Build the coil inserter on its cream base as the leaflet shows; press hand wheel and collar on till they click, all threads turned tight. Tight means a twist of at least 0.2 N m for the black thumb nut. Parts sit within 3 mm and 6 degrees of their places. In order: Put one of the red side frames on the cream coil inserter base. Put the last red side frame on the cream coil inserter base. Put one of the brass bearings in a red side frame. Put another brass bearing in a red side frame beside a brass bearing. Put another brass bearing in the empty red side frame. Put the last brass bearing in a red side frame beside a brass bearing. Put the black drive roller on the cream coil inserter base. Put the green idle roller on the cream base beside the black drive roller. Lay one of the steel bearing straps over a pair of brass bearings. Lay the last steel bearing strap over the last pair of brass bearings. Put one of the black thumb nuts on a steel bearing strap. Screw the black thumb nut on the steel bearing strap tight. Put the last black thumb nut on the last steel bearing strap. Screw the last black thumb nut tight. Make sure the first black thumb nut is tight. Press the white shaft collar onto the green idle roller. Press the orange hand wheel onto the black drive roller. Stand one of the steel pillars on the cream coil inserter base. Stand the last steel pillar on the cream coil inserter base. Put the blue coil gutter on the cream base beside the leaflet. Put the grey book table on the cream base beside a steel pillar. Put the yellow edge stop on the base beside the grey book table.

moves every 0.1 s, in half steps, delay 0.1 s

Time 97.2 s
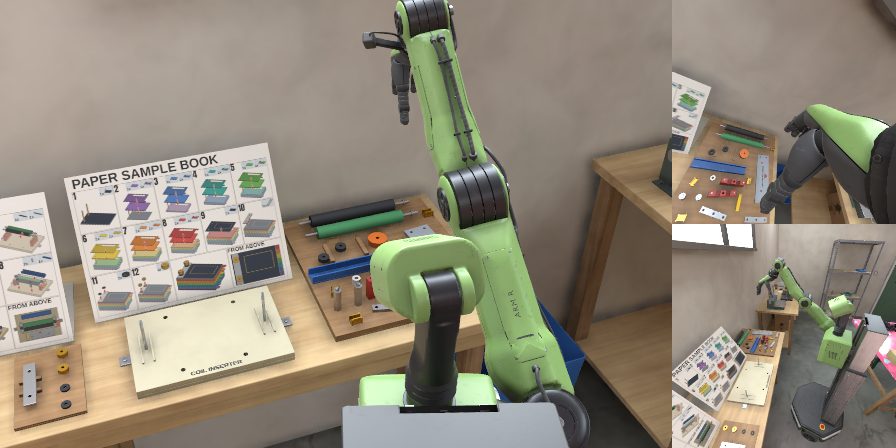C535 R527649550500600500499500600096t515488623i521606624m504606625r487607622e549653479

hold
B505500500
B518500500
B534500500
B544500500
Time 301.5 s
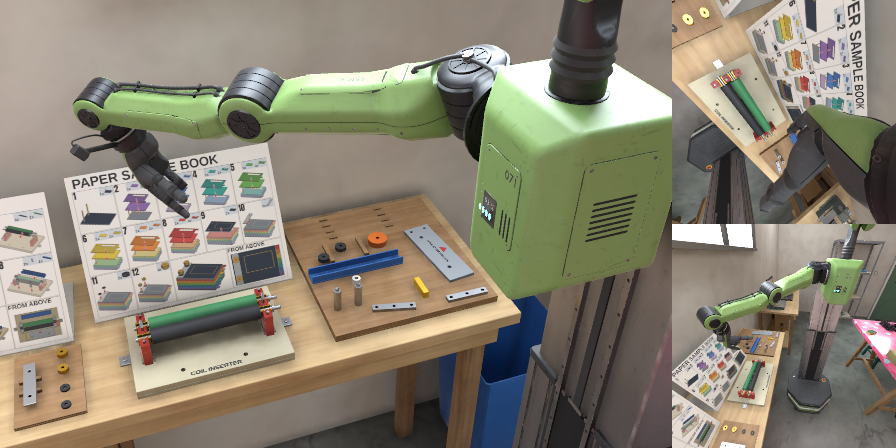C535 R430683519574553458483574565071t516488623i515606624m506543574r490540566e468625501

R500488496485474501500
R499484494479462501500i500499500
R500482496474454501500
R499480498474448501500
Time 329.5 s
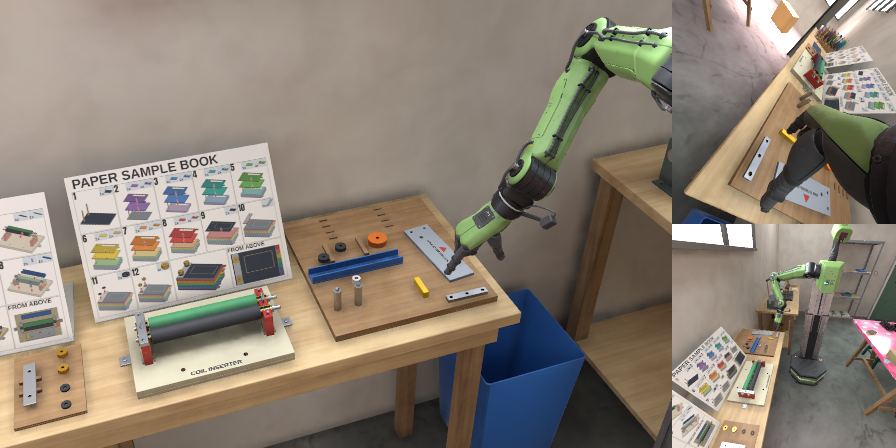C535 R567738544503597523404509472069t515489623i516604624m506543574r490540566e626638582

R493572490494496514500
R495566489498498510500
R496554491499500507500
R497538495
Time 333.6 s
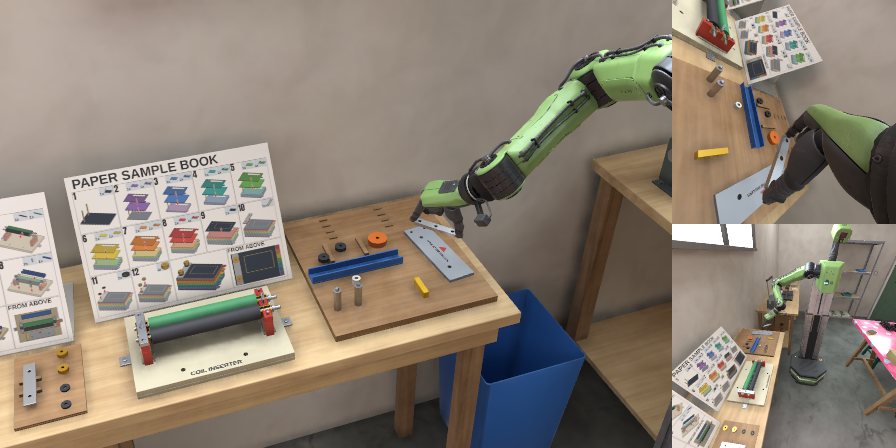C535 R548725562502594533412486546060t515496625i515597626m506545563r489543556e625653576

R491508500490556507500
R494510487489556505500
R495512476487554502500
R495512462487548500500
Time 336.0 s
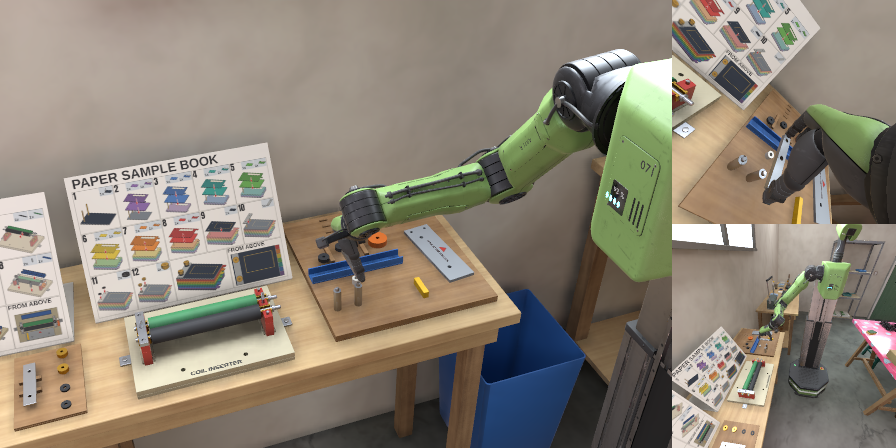C535 R501729537516598509468497595060t515496625i515597626m506545563r489543556e571681537

B565500500
B559500500
R502498499 B552500500
B543500500
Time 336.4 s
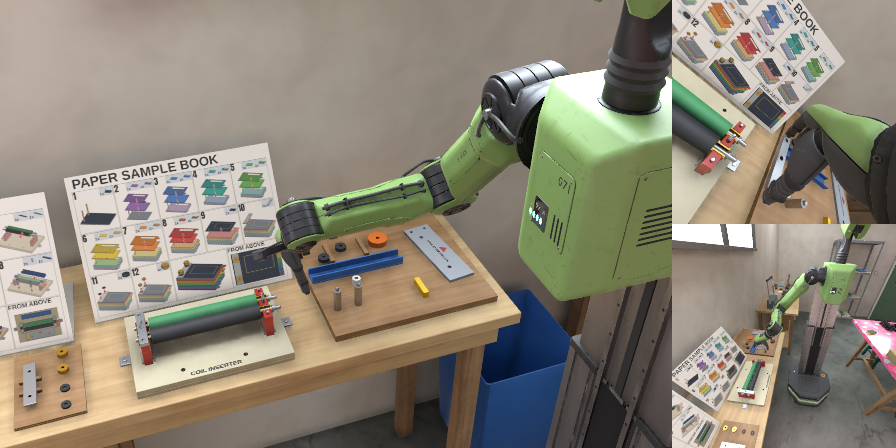C535 R476730529516598509468497595060t515496625i515597626m506545563r489543556e545681529

B533500500
B522500500
B511500500
hold
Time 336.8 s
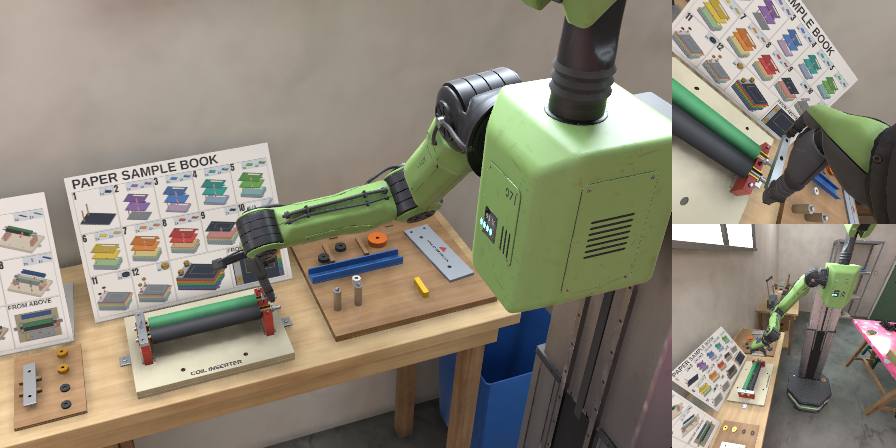C535 R461730524517598509468497595060t515496625i515597626m506545563r489543556e531681524

hold
hold
hold
hold
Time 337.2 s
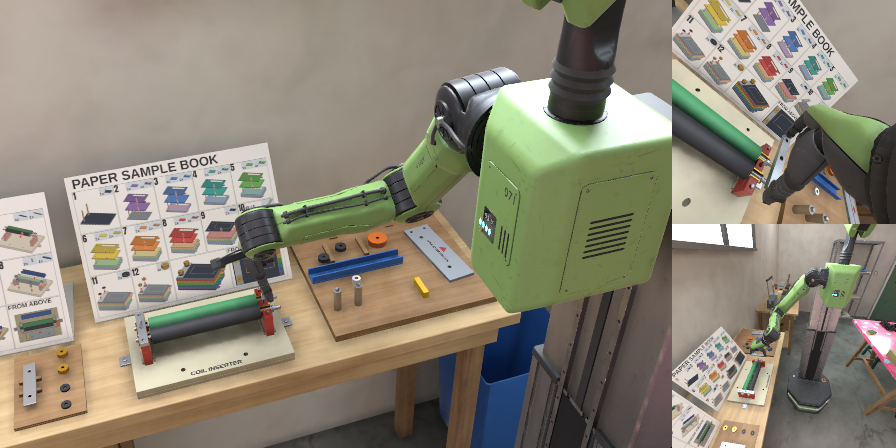C535 R462729524516598509468497595060t515496625i515597626m506545563r489543556e531681524

B502500500
B512500500
B525500500
B534500500
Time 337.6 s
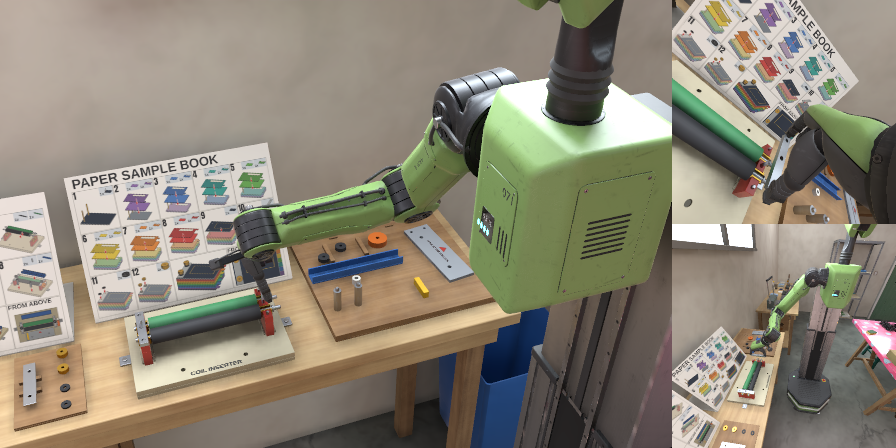C535 R460729524516598509468497595060t515496625i515597626m506545563r489543556e529681523

B530500500
B517500500
hold
hold
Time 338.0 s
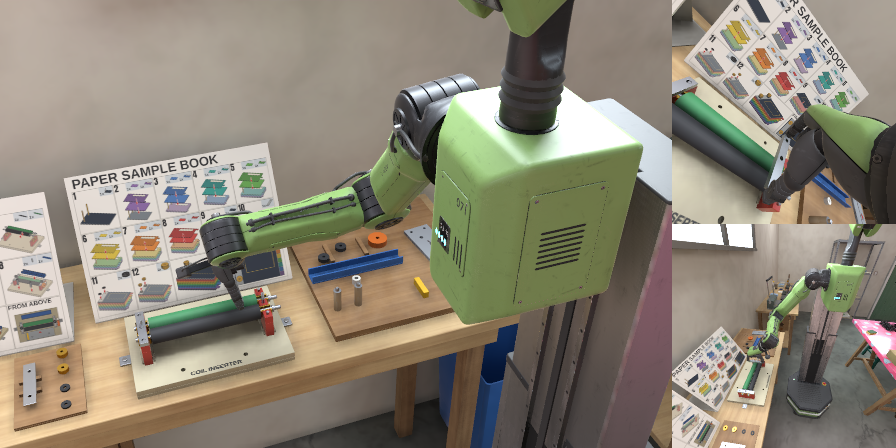C535 R447730519517598509468497595060t515496625i515597626m506545563r489543556e518681520

hold
hold
hold
hold
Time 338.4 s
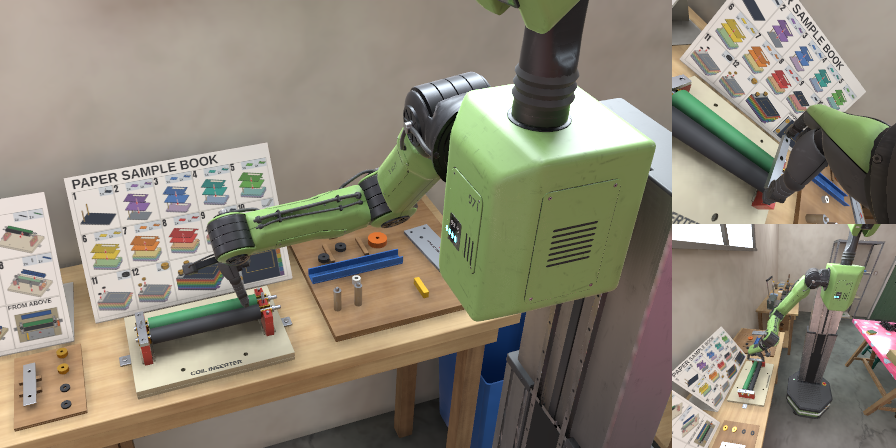C535 R450729520516598509468497595060t515496625i515597626m506545563r489543556e519681520

hold
hold
hold
hold
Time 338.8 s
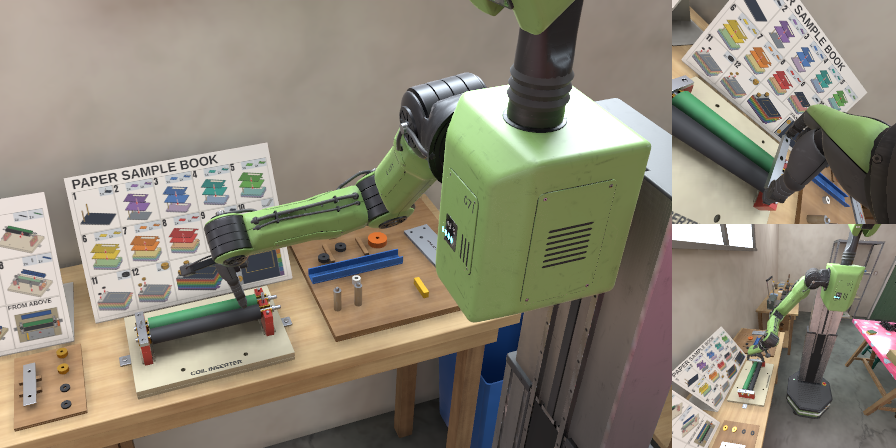C535 R450729520516598509468497595060t515496625i515597626m506545563r489543556e519681520

R521504508505500496500
R547506515507500492500
R560510518506502490500
R552512515505502491500
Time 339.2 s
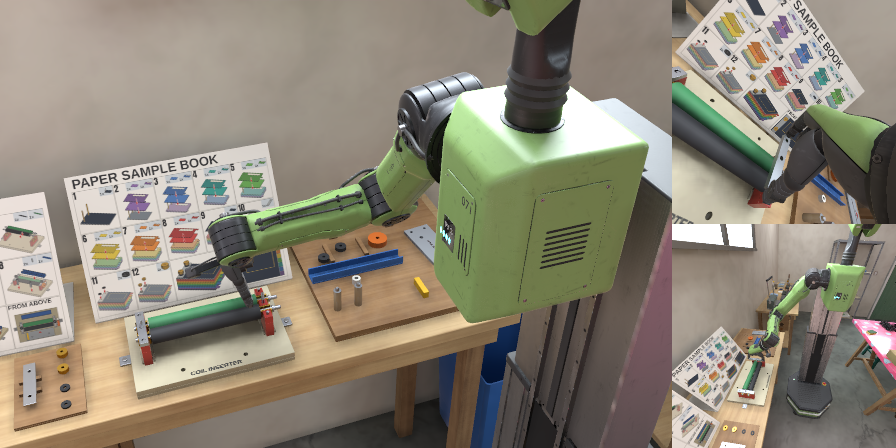C535 R454730522519598511468495595060t515496625i515597626m506545563r489543556e522680522

R529518510
R509522505498500496500
R500516500
hold
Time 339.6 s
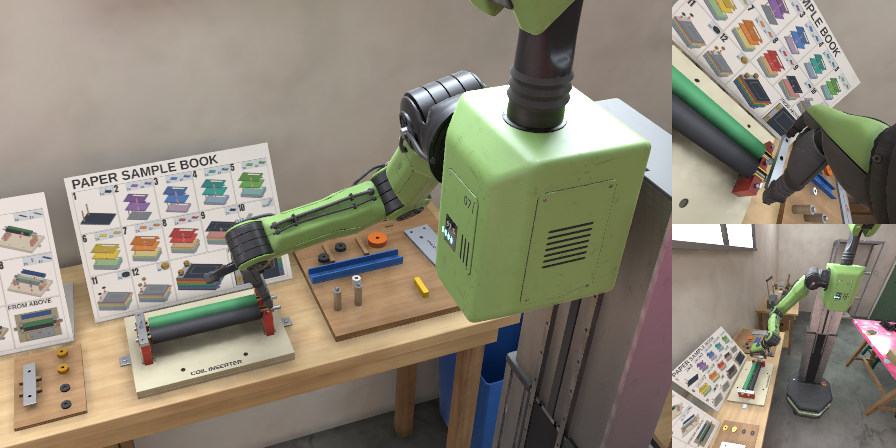C535 R461733524523597513468495595060t515496625i515597626m506545563r489543556e526680523

hold
hold
R499500498
R496500497499498498500
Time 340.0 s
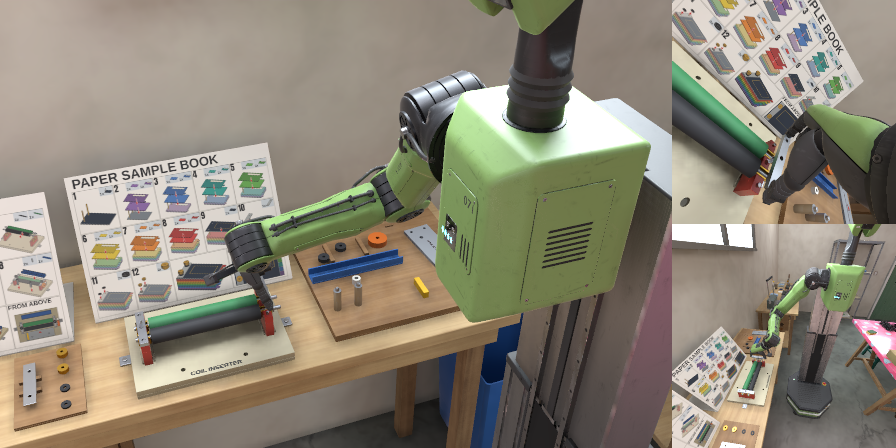C535 R461734524523596512468496595060t515496625i515597626m506545563r489543556e526680523

R497504499
R500506500
R500508500
R500508500
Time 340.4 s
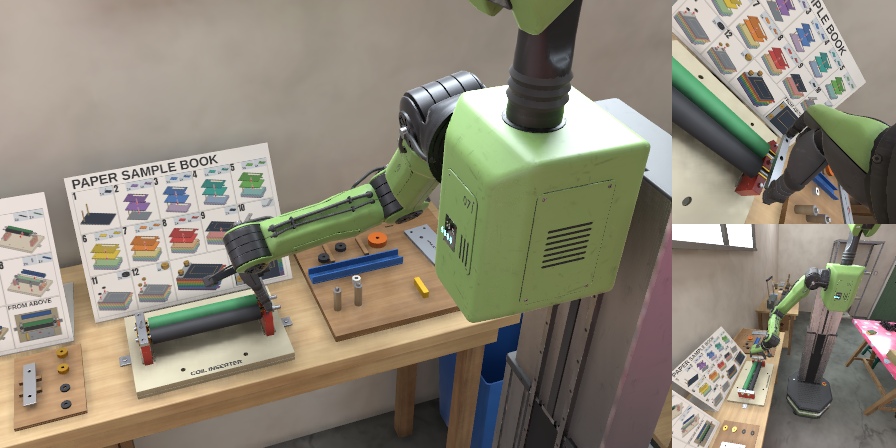C535 R460735524524596512467496594060t515496625i515597626m506545563r489543556e526680523

R500506500500500500500
hold
R501500497500500500500
hold
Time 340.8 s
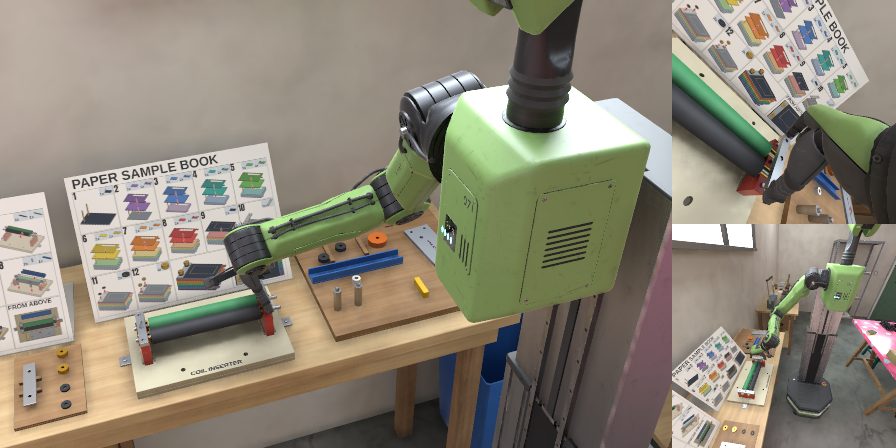C535 R460737524524596511467497595060t515496625i515596626m506545563r489543556e526680522

hold
hold
R500492500502500499500
R500484500
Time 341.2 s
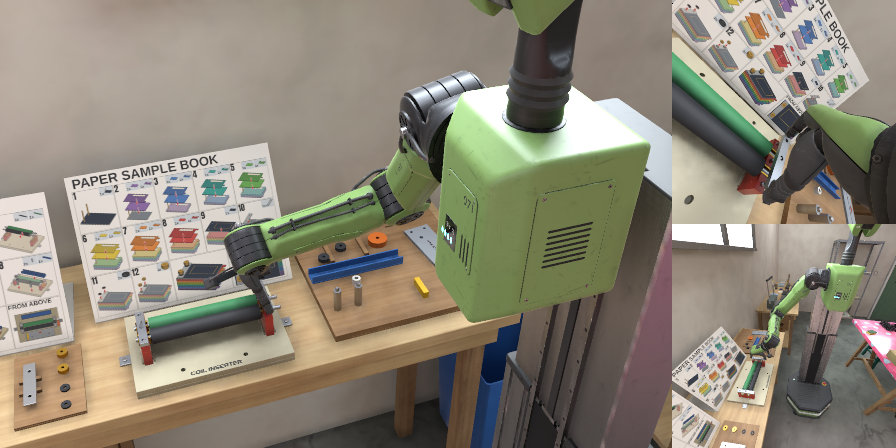C535 R461737524524596511467497595060t515496625i515597626m506545563r489543556e526681522

R499486498502500499500
hold
hold
hold
R500504500
